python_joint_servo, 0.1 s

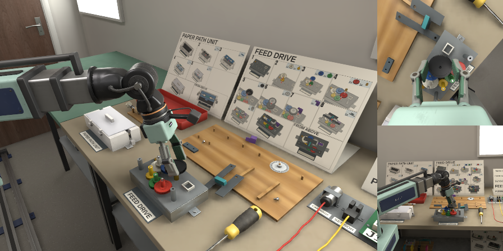R joints 39 94 41 43 -5 -77 -164, 510 -398 92, 17 -24 -95, -82 -57 0, 54. Torso joints 634. Base. Camera 203 -847 512, 54 68 -50, 77 -63 -4
arm.servo_j([0.683, 1.636, 0.041, 0.043, -0.081, -1.344, -2.858])
arm.gripper.move(0.054)
torso.move(0.634)
base.move(0.000, 0.000, 0.000)

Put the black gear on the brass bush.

arm.servo_j([0.683, 1.617, 0.041, 0.043, -0.082, -1.326, -2.857])
arm.gripper.move(0.041)
